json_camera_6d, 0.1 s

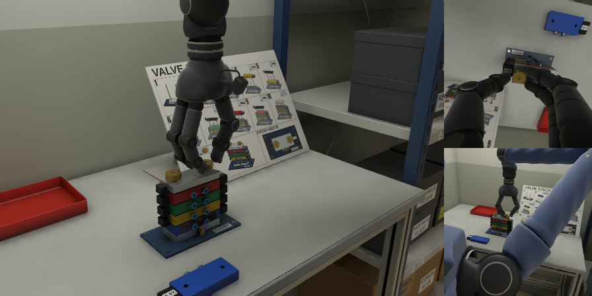R -28 15 755, 0 93 36, -70 25 -67, 28, tips 0 -26 176, 15 25 178, -15 25 178. Base. Camera 427, 0 -93 -36
{"arm": {"position": [-0.028, 0.015, 0.755], "rotation": [0.713, 0.252, -0.655, -0.702, 0.253, -0.666], "gripper": 0.028, "thumb": [0.000, -0.026, 0.176], "index": [0.015, 0.025, 0.178], "middle": [-0.015, 0.025, 0.178]}, "base": [0.000, 0.000, 0.000]}

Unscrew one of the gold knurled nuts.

{"arm": {"position": [-0.028, 0.016, 0.755], "rotation": [0.392, 0.331, -0.858, -0.920, 0.138, -0.367], "gripper": 0.028, "thumb": [0.000, -0.026, 0.176], "index": [0.015, 0.025, 0.178], "middle": [-0.015, 0.024, 0.178]}, "base": [0.000, 0.000, 0.000]}
